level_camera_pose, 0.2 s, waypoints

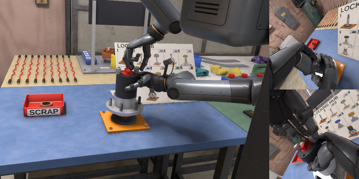R -3 336 931, -95 29 -12, -11 5 99, 76, tips 10 1 123, 28 92 125, 6 95 125, -17 95 121. L 30 270 941, 0 100 0, 98 0 -21, 20, tips 17 -28 124, 25 -65 125, 6 -65 125, -13 -40 66. Base. Camera 505, 3 36 93, 100 -8 0
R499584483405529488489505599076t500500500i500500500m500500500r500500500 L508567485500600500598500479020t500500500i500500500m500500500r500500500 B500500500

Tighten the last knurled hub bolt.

R499584483405529488489506599062t509542496i499476500m498487500r500493501 L507568485500600501597500474013t500496500i499505500m500505500
